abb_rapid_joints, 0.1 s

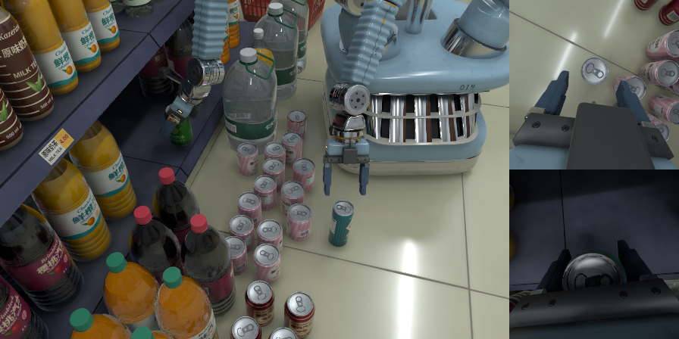R joints 73 36 11 110 64 -35 -38, 219 -710 213, -13 -56 -82, -98 21 0, 70. L joints -76 88 -32 82 -2 19 69, 449 -245 182, 47 0 -88, 0 -100 0, 76. Torso joints 77. Camera 1128 -431 950, -70 -3 -71, -2 100 -3
T_ROB_R: MoveAbsJ [73.5,35.9,10.9,109.7,63.5,-35.5,-37.8], vmax, fine, tool0;
T_ROB_R: g_MoveTo 69.6;
T_ROB_L: MoveAbsJ [-75.8,88.4,-32.0,82.1,-2.3,19.1,69.1], vmax, fine, tool0;
T_ROB_L: g_MoveTo 76.0;
Set_torso [77.5];

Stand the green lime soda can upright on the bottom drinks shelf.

T_ROB_R: MoveAbsJ [73.8,39.1,8.8,100.5,71.8,-32.3,-46.3], vmax, fine, tool0;
T_ROB_R: g_MoveTo 64.5;
